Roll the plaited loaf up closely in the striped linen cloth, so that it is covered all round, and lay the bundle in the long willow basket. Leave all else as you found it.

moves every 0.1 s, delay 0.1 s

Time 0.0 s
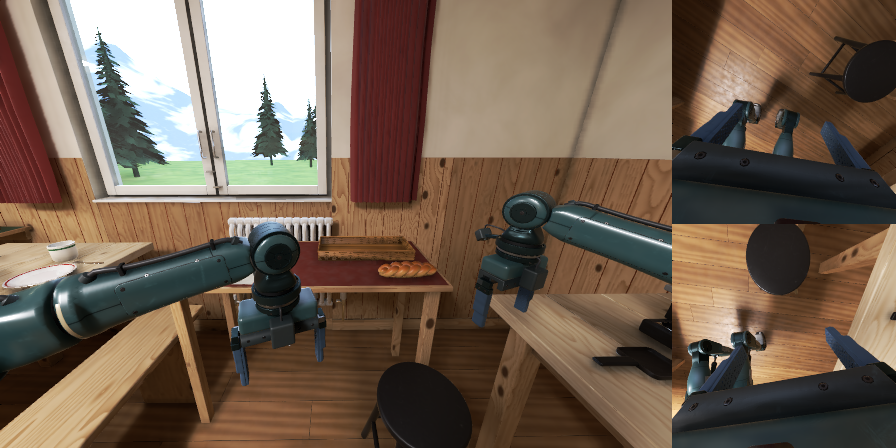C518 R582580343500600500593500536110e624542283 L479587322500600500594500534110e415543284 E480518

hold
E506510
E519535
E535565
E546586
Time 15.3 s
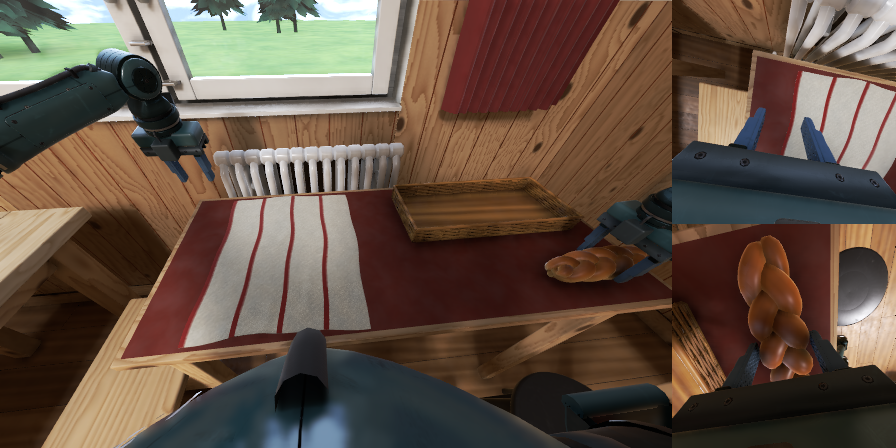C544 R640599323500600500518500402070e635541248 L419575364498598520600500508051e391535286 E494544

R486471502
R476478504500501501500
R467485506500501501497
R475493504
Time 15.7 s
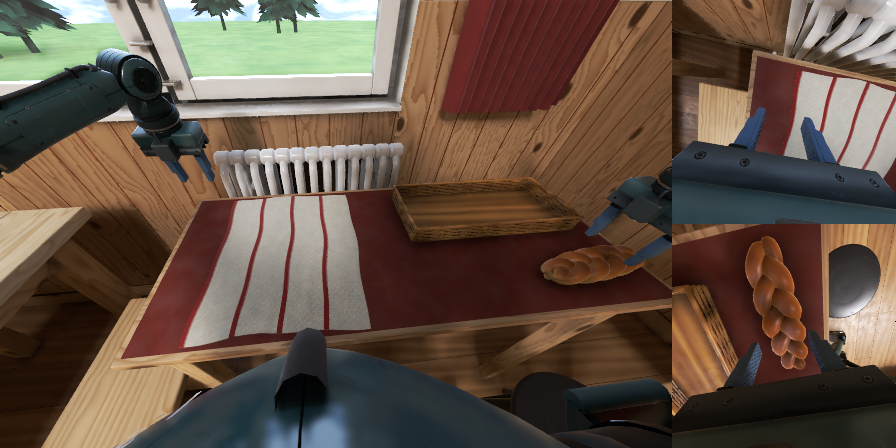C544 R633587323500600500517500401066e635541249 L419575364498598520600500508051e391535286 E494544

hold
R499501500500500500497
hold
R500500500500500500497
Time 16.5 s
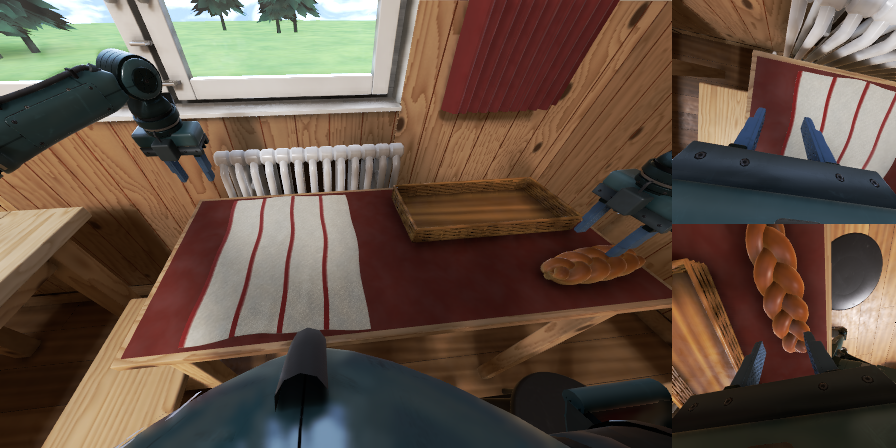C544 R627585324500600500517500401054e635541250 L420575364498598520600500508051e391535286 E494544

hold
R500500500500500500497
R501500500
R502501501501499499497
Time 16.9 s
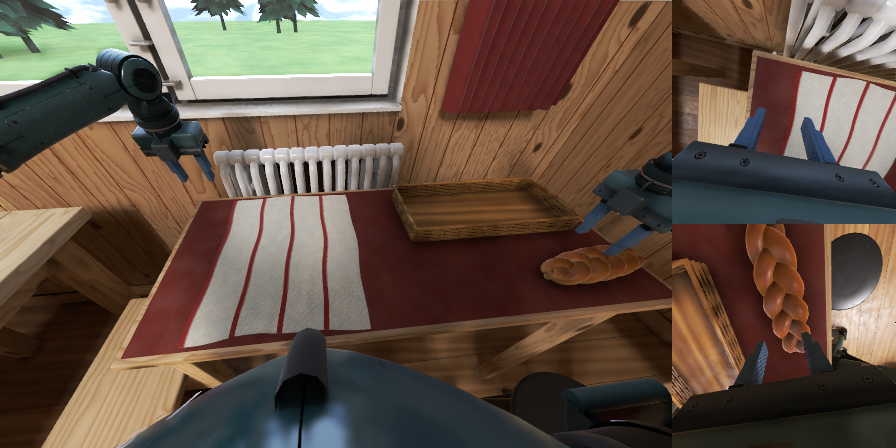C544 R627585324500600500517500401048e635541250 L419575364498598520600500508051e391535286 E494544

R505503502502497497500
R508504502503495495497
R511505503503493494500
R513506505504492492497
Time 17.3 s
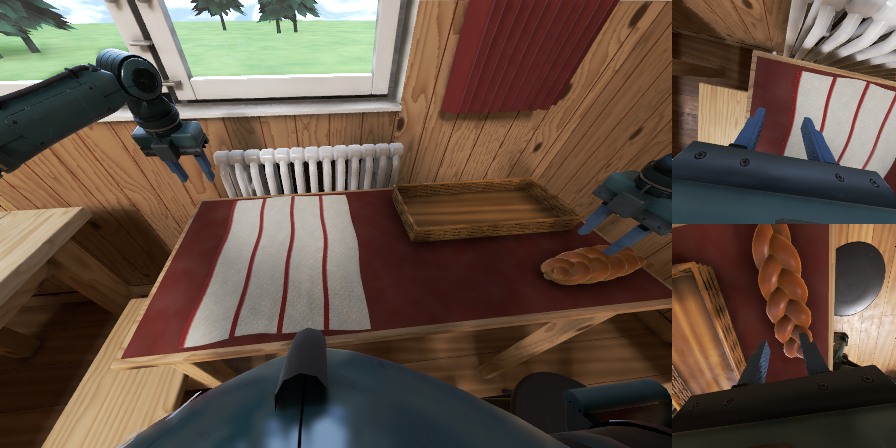C544 R629586325504600503521502402042e635541249 L419575364498598520600500508051e391535286 E494544

R515506506505490490500
R518506506506487488497
R520505507506484486500
R520504508505482484497
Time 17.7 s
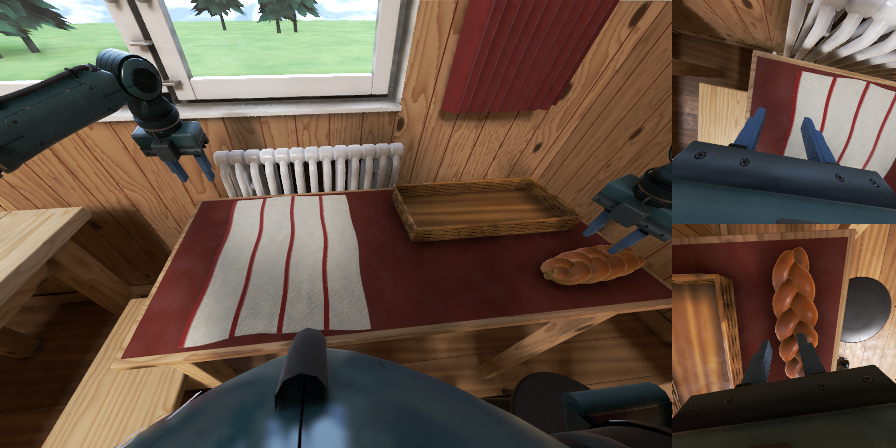C544 R636589328518598512537505407036e635541246 L419575364498598520600500508051e391535286 E494544

R521503509505480482500
R520501510505477480497e500503487 Le500500501
R519498510504475478500e500504486
R515496511502472476497e499501486
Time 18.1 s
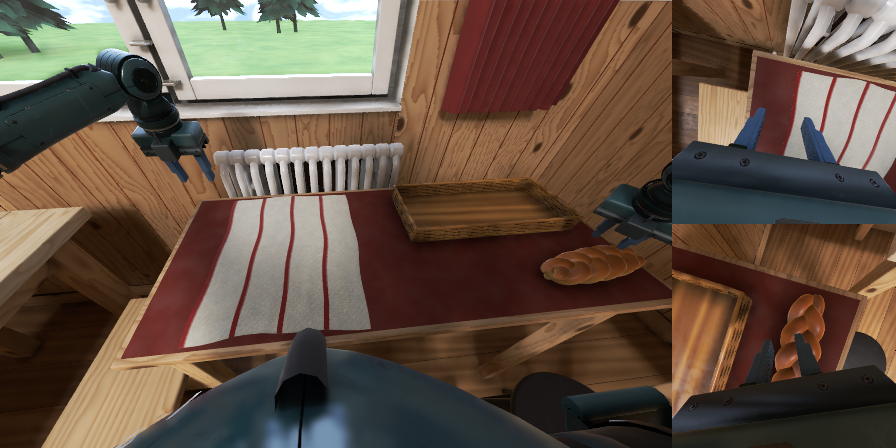C544 R645590332537588529564498423030e635541241 L419575364498598520600500508051e391536286 E494544

R511494511501469473500e499500485
R506490513501468471497e499502484 Le500501501
R500485517501466469500e499502485
R492478522502464467497e497500486
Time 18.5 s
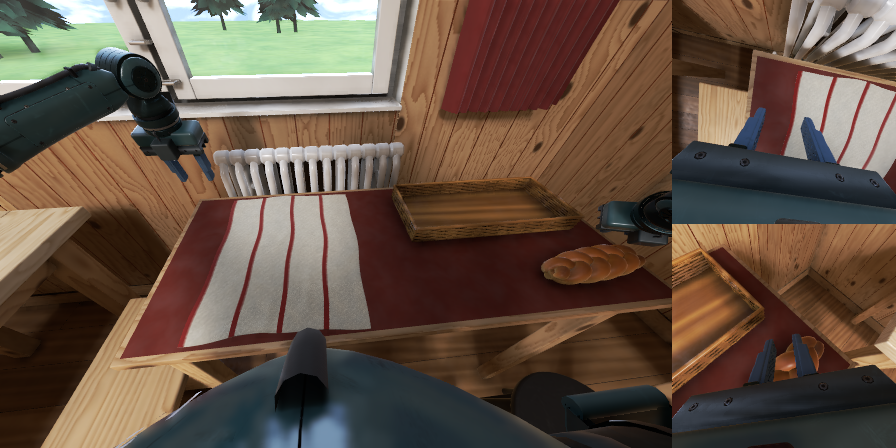C544 R650587337550569552586469459024e635542235 L419574364498598519600500508051e391536286 E494544

R486469527504464465500e498501488
R479459532508464465497e499500492
R474453533510465465500e499501496
R469450530511467465497e499503499
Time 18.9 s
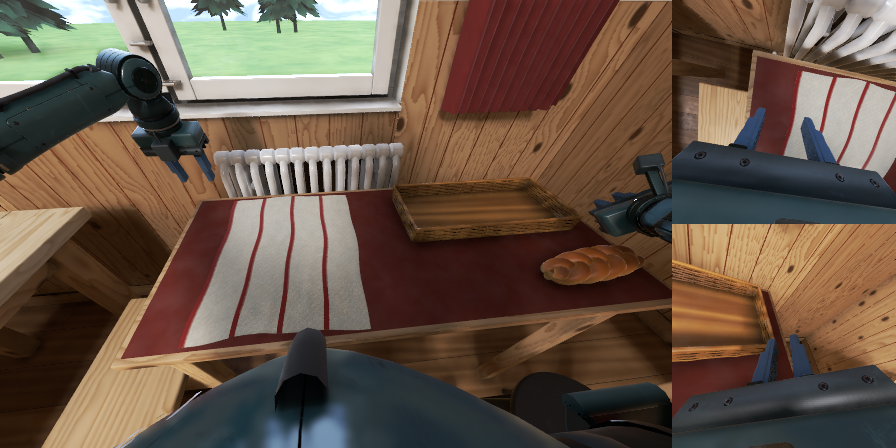C544 R643574349541538583569428499018e634542230 L420574364498598520600500508051e391536286 E494544

R464451524511468464500
R459457517510468462497
R456466510509468460500
R457477502507470459497
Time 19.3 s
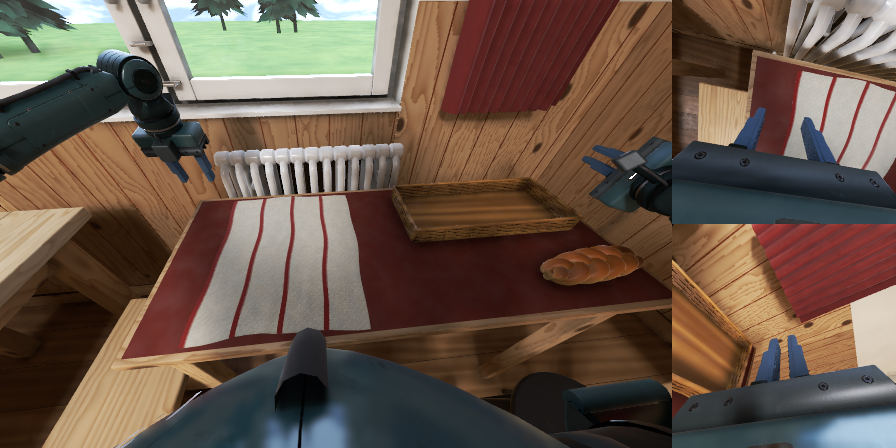C544 R628553359506508599517402507012e634543230 L420575364498598520600500508051e391536286 E494544

R458488496506471458500
R462499491504472457497
R468509486502473457500e500501502
R477519482500474458497e500503502
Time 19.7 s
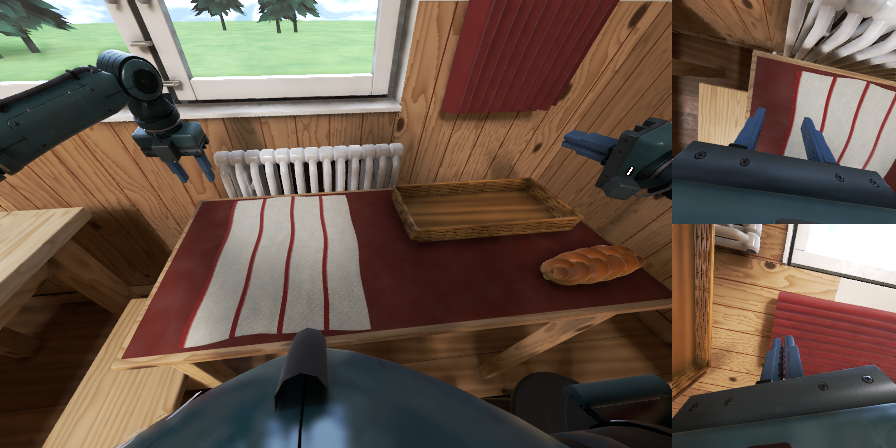C544 R610547358466507594454412490001e634543231 L419575364498598520600500508051e391536286 E494544

R487526480498475458500e500503503
R497531478496476459500e500502503
R506535476494477460500e501499503
R516535475493478461500e500500504
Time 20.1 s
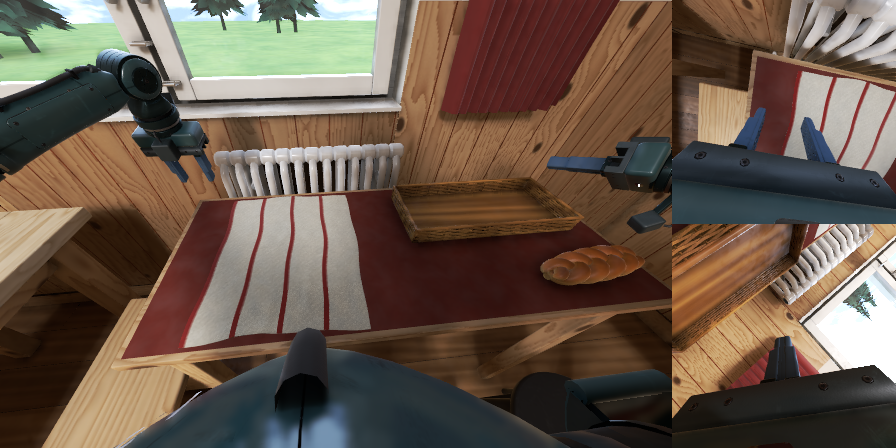C544 R603558349447538576417456465000e635545232 L420575364499598520600500508051e391536286 E494544

R524534475492477461500e501500506
R529529476492475462500e500501509
R531525479492474465500
R529517483493474471500
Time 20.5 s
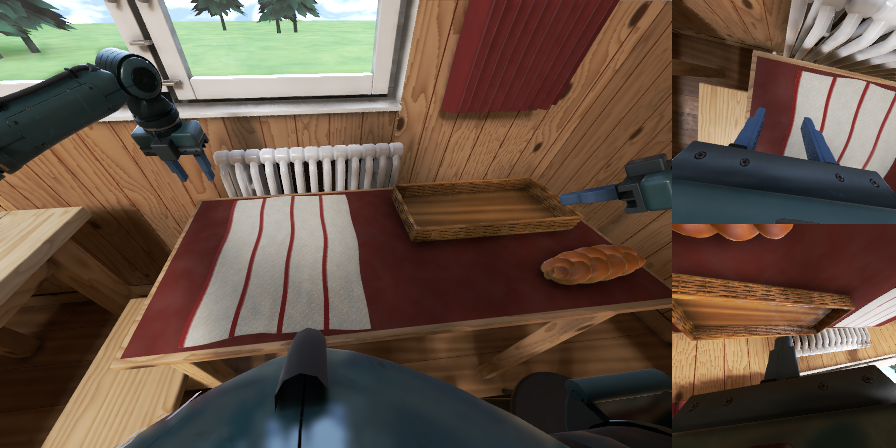C544 R613572339458574553422502437000e635544235 L420574364499598520600500508051e391536286 E494544

R525513485494475476500
R523509487494476479500e500499511
R521507488493477482500e500500512
R519504488493479484500e499500511
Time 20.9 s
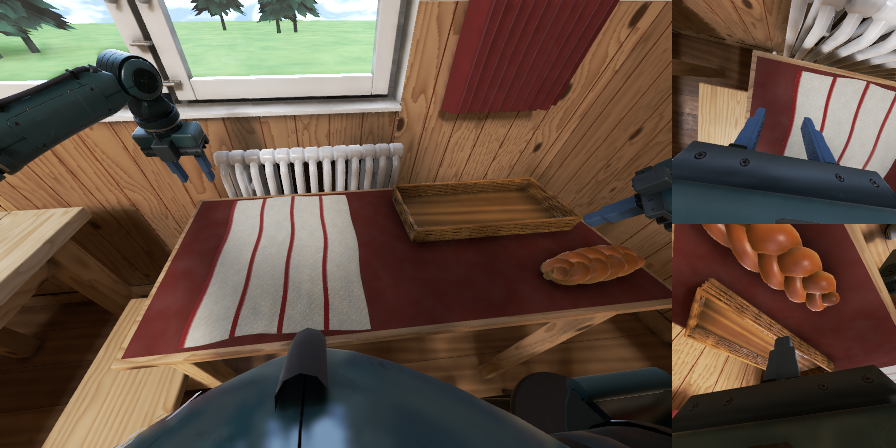C544 R626578332475591533457520412000e635543240 L419575364498598520600500508051e391536286 E494544

R518502488492480486500e500499510
R517501489492482489500
R515500490492484491500
R513498491493485492500
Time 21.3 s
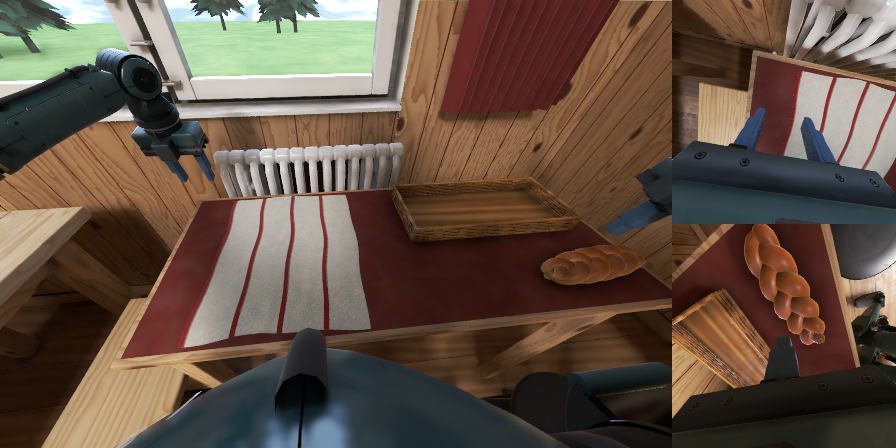C544 R634580327488598517490516402000e635542244 L419574364498598520600500508051e391536286 E494544

R511498492494487493500
R510499492494489495500
R508498493494491496500
R507498495496493497500
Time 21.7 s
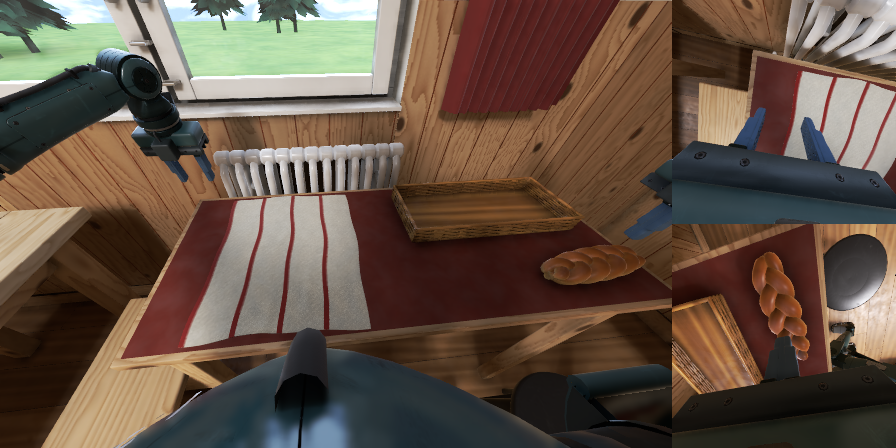C544 R639579323496600506512506401000e635542247 L419574364498598520600500508051e391536286 E494544

R505498496497495498500
R503499497498497498500
R501500499499498499500
hold
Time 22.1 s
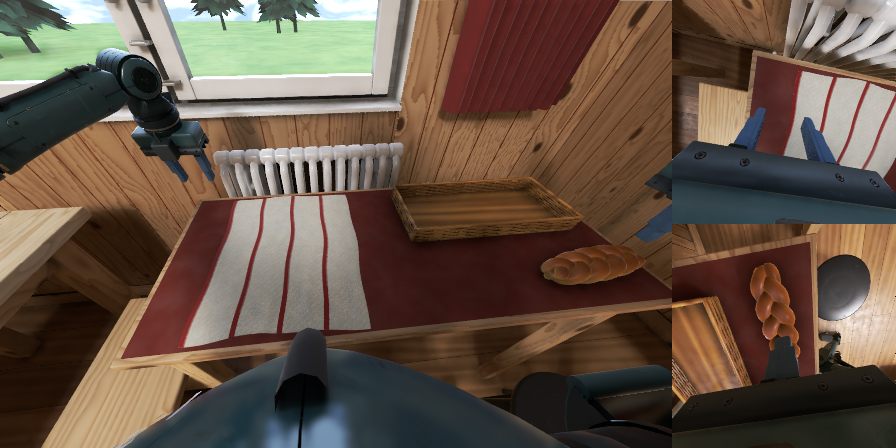C544 R642578321500600501520501402000e635541248 L419574364498598520600500508051e391536286 E494544

hold
R500503500500501500540
R500507500500501500540
R501513499500500500540
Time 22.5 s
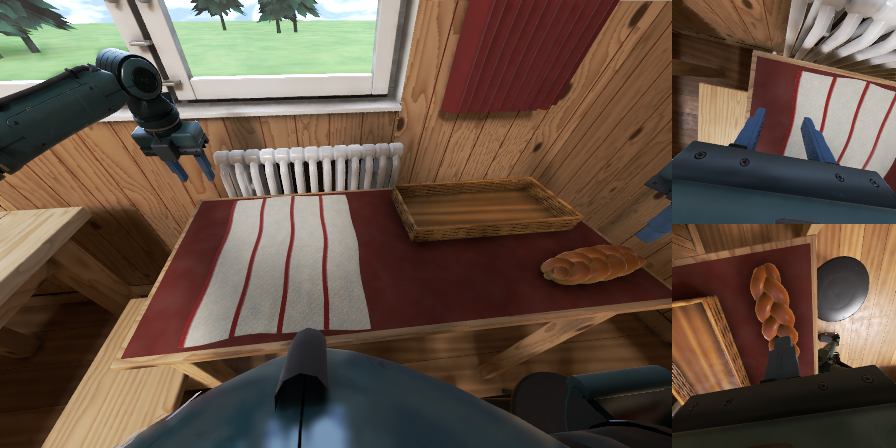C544 R642579321500600500521500402003e635541248 L420574364498598520600500508051e391536286 E494544

R501518499500500500540
R500520500500500500540
R500520500500500500540
R500515500500500500540
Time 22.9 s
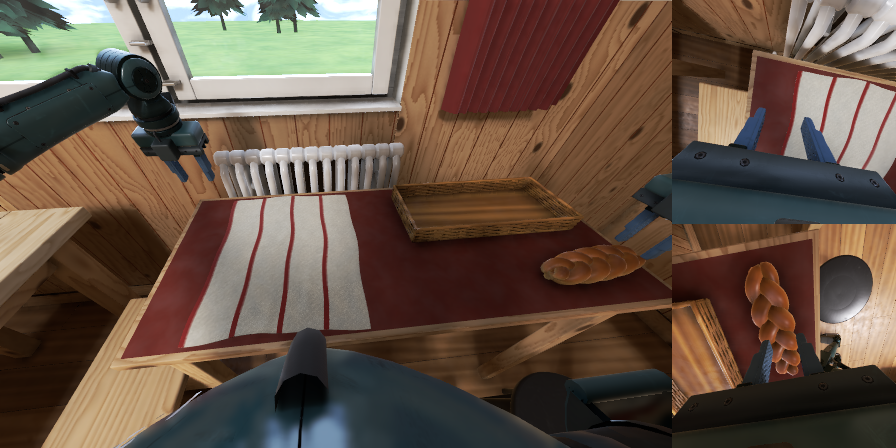C544 R642586321500600500520500402039e635542247 L419574364498598520600500508051e391536286 E494544

R500509500500500500540
R500504500500500500540
R501501500500500500540
R501500500500500500535
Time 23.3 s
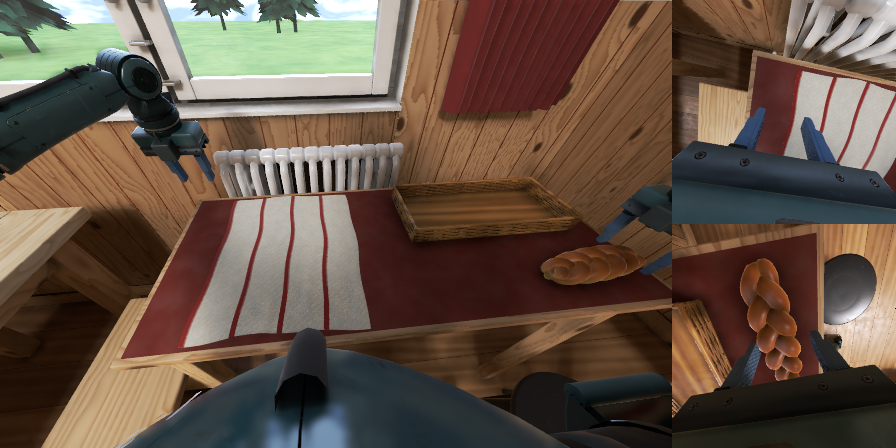C544 R642591321500600500520500402075e635542246 L419574364498598520600500508051e391536286 E494544

R500500500
hold
hold
R498501503
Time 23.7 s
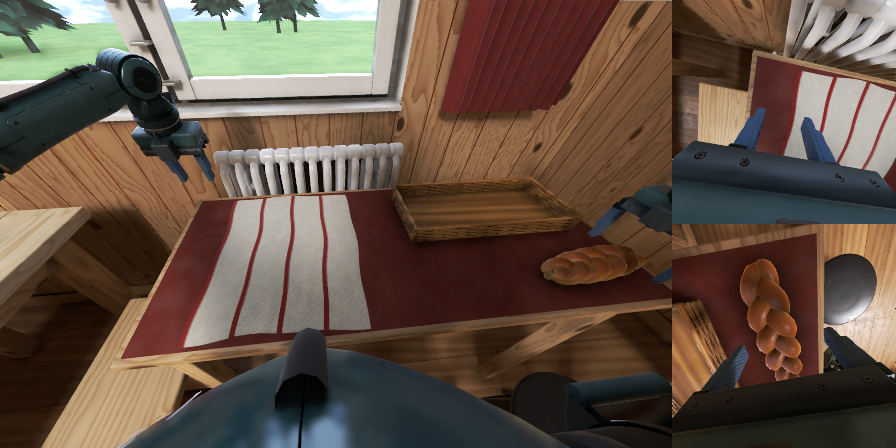C544 R642591321500600500520500402110e635542247 L419574364498598520600500508051e391536286 E494544

R495502506
R494503507500499499500
R495503507
R497501505
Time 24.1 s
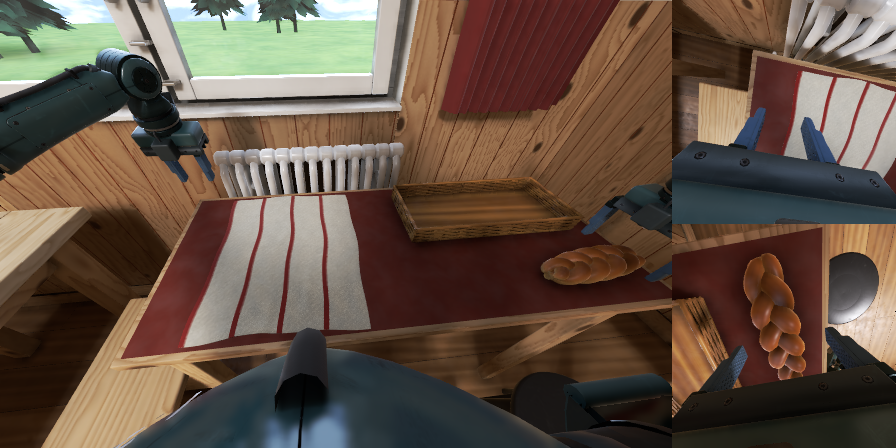C544 R640591323500600500521500402110e635541248 L419574364498598520600500508051e391536286 E494544

hold
R500500500
hold
hold
R500502500
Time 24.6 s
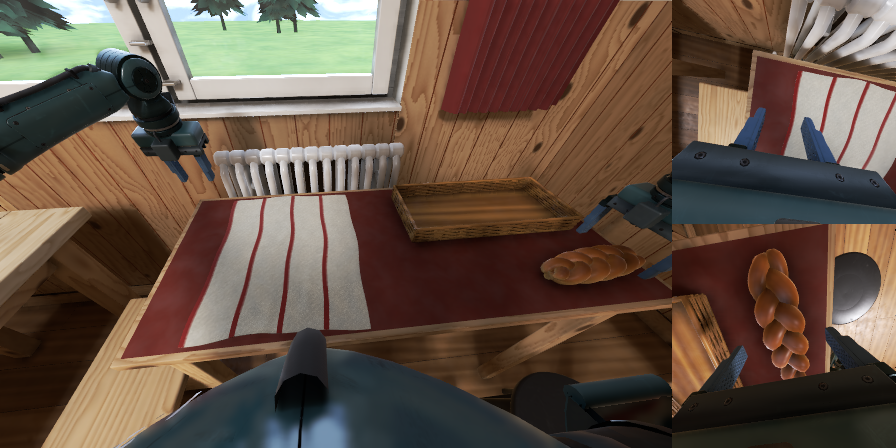C544 R640592324500600500521500402110e635541249 L419574364498598520600500508051e391536286 E494544

R500504500
R501506500
R501506499500500500497
R500505500
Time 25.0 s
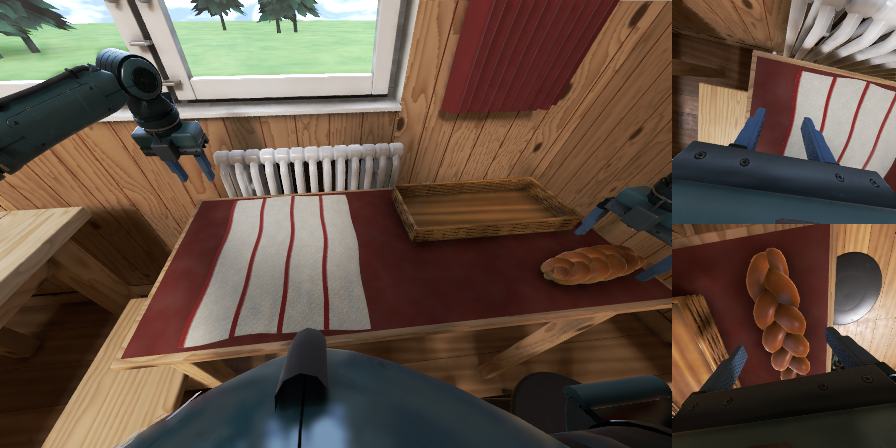C544 R640594324500600500521500402108e635541249 L419574364498598520600500508051e391536286 E494544

R500505500500500500497
R500506500
R500506500500500500497
R500505500
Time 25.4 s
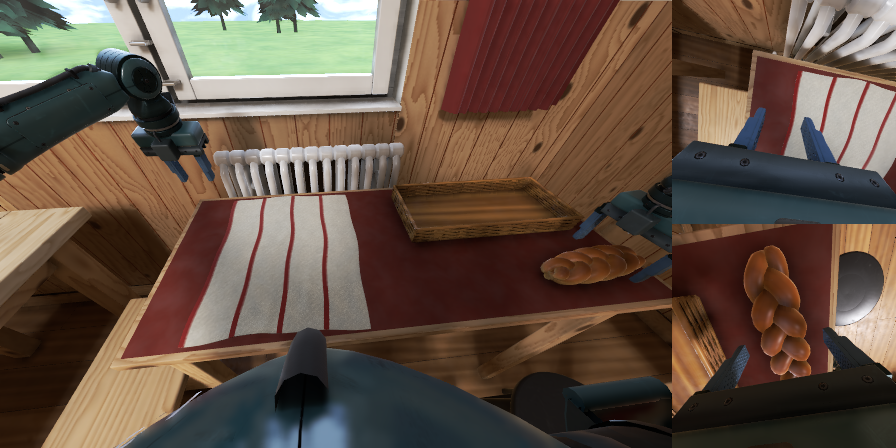C544 R640596324500600500521500402101e635541249 L419574364498598520600500508051e391536286 E494544

R500505500500500500497
R500505500
R500505500500500500497
R500505500
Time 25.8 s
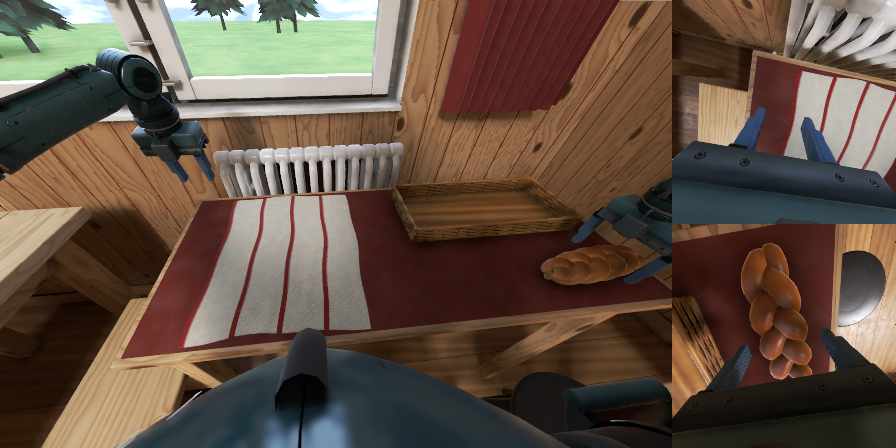C544 R640599324500600500521500402095e635542249 L419574364498598520600500508051e391536286 E494544

R500505500500500500497
R500506500
R500506500500500500497
R500505500
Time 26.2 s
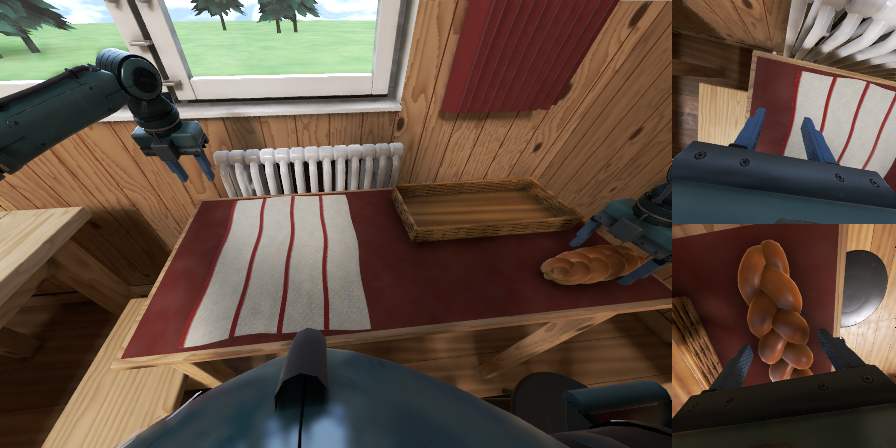C544 R640601324500600500521500402089e635542249 L419574364498598520600500508051e391536286 E494544

R500505500500500500497
R500506500
R500505500500500500497
R500505500
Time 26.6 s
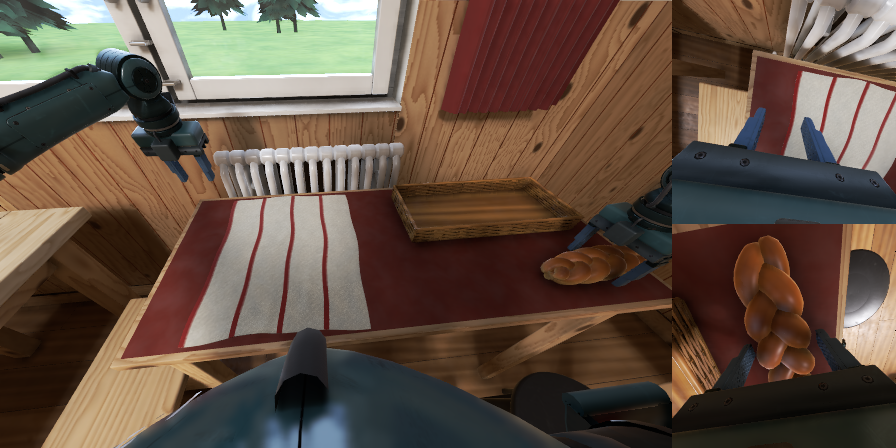C544 R640604324500600500521500402083e635542250 L419574364498598520600500508051e391536286 E494544

R500505500500500500497
R500505500
R500505500500500500497
hold
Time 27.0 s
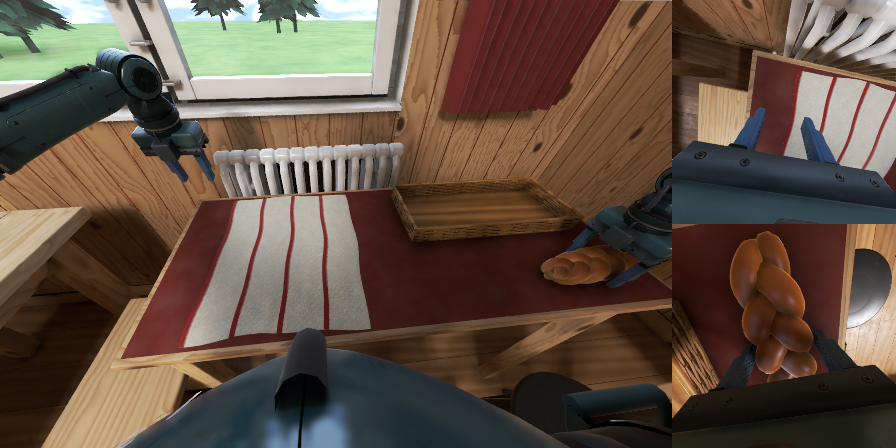C544 R640606324500600500521500402077e635542250 L419574364498598520600500508051e391536286 E494544

R501501500500500500497
hold
R500500500500500500497
hold
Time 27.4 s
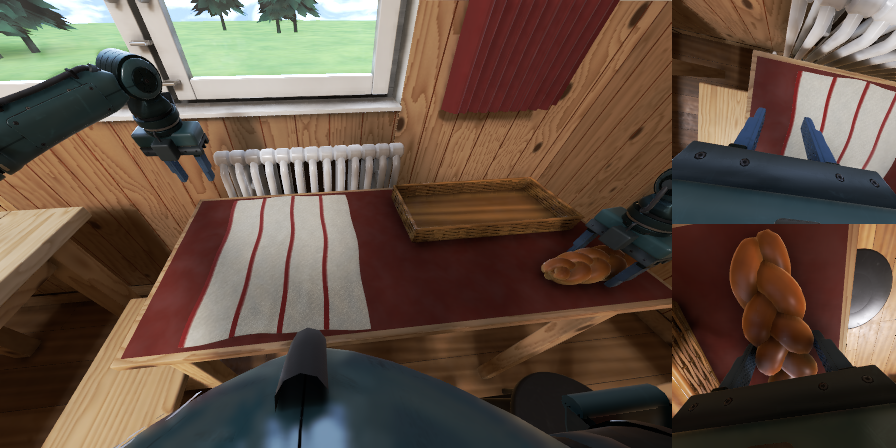C544 R640606324500600500521500402074e635542250 L419574364498598520600500508051e391536286 E494544

R500500500500500500497
hold
R500500500500500500497
hold
R499496500500500500497
R499491500
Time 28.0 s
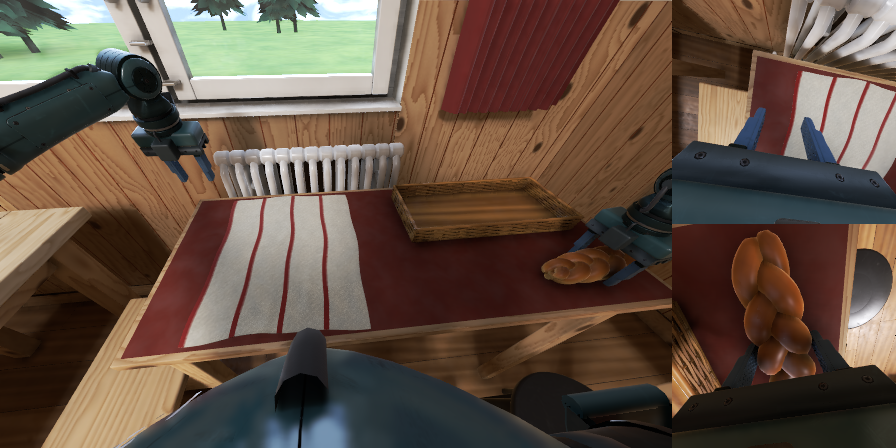C544 R640606324500600500521499402070e635542250 L419574364498598520600500508051e391536286 E494544

R498481501501500500497
R496473501
R492468501
R488468501499500501497
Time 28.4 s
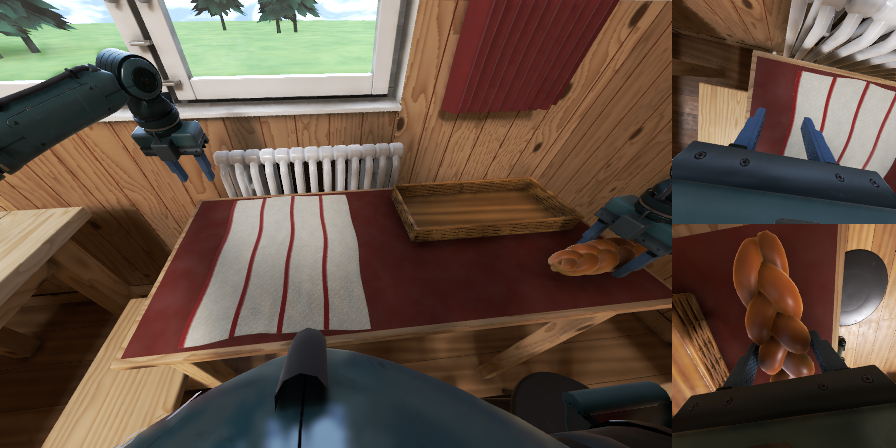C544 R638597325500600500521500402067e635541249 L419574364498598520600500508051e391536286 E494544

R479474503
R468482505500501500500
R458490507500501500497
R452496507500501500500
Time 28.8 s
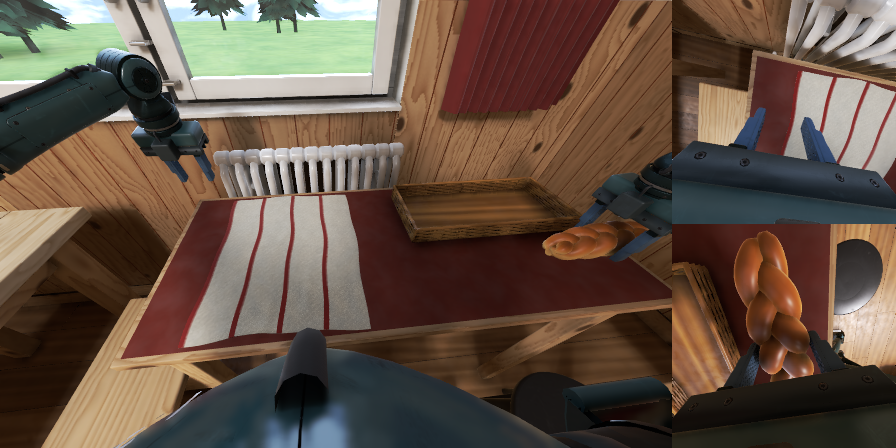C544 R627587326500600500520500402065e634541251 L419574364498598520600500508051e391536286 E494544

R449499507500501500500
R448499508500501500497
R447499508500501500500
R447499508
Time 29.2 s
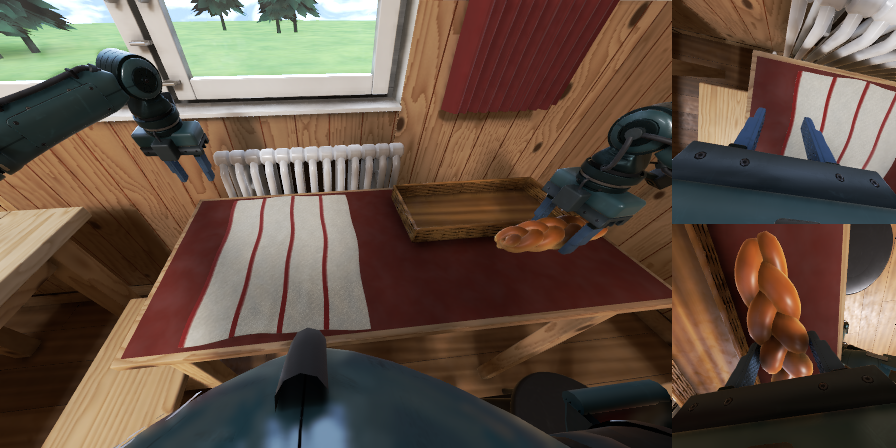C544 R604587329500600500519500402063e633540258 L419574364498598520600500508051e391536286 E494544

R448499507500501501500e490496528
R447499507500502501497e488495531
R447499508e486496533
R447500508501501500500e482497536
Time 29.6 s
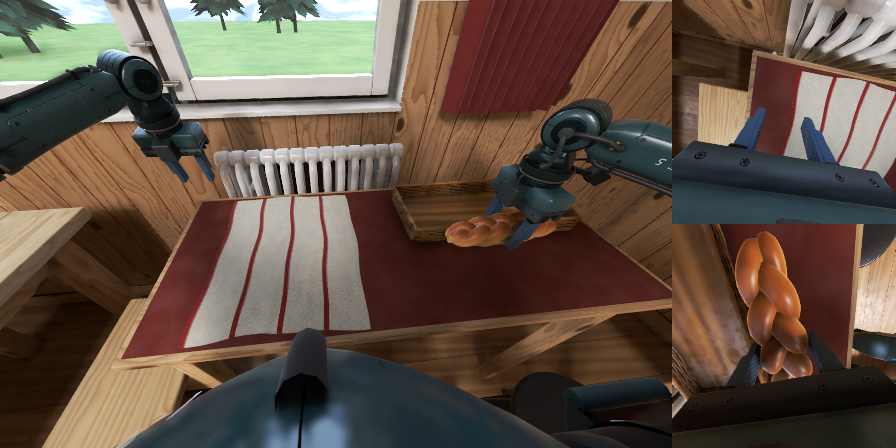C544 R581587331500600500517500401062e629539271 L419575364498598520600500508051e391536286 E494544

R448499508e479495536
R447499507500501501500e476494536
R447499507500502501500
R447499508
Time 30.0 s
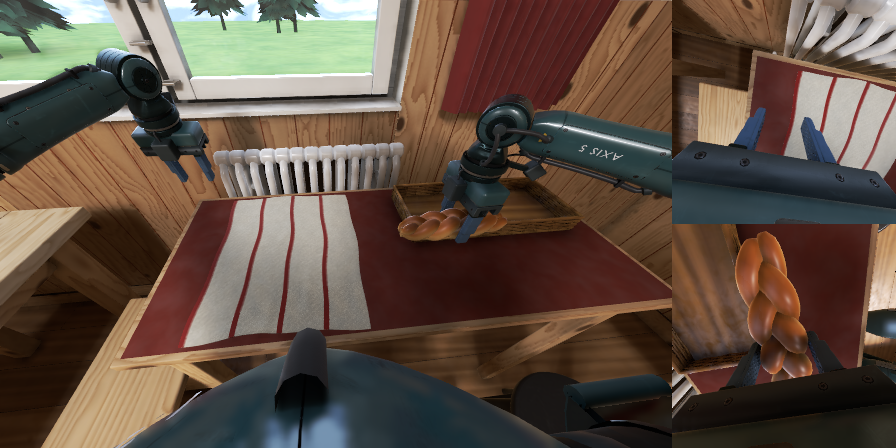C544 R558586334500600500515500401062e620537287 L419574364498598520600500508051e391536286 E494544

R447499508500501500500
R447499507500501500500
R448499507501501500500
R448499507501501501500
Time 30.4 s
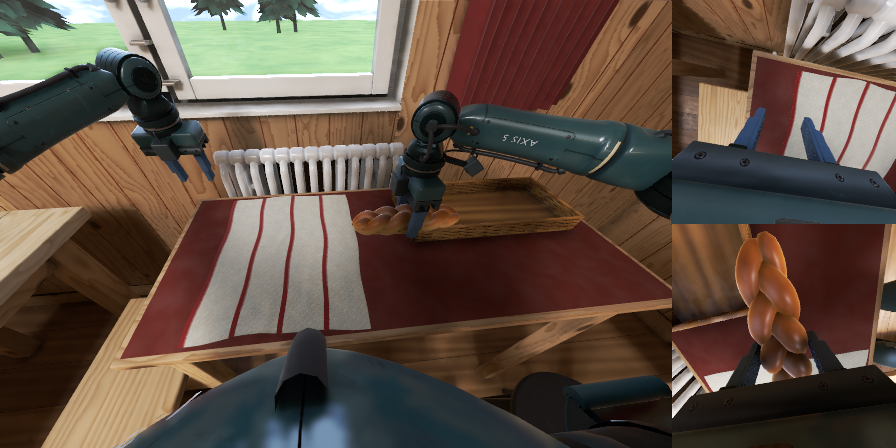C544 R534586337500600500513499401062e604536303 L420574364498598520600500508051e391536286 E494544

R447499507500501501500
R448499507500501500500e453495521
R449499507501501500500e453496517
R448499507501501501500e451497514
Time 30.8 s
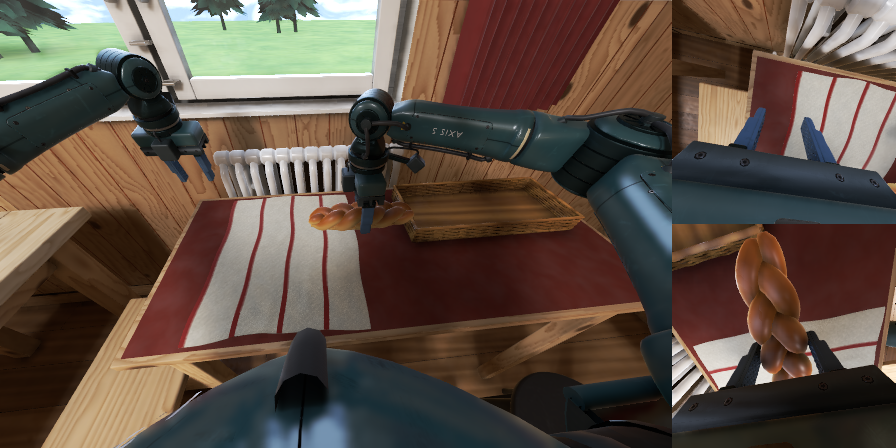C544 R511586340500600500511499401062e584535314 L420574364498598520600500508051e391536286 E494544

R448500507500501501500
R448500507501502500500
R452502506
R457506506
